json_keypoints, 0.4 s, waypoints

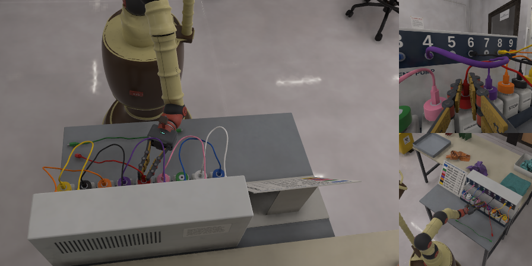R 704 146 866, 98 -21 3, -21 -98 2, 14. Base. Camera 1243 291 1904, -57 1 -82, -10 99 8
{"arm": {"points": [586.9, 171.4, 863.0, 707.8, 163.0, 865.7, 700.8, 129.9, 866.3]}, "base": [0.0, 0.0, 0.000]}

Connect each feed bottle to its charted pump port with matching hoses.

{"arm": {"points": [587.6, 172.0, 864.3, 709.8, 170.3, 864.2, 700.2, 124.3, 865.1]}, "base": [0.5, -0.5, 0.000]}
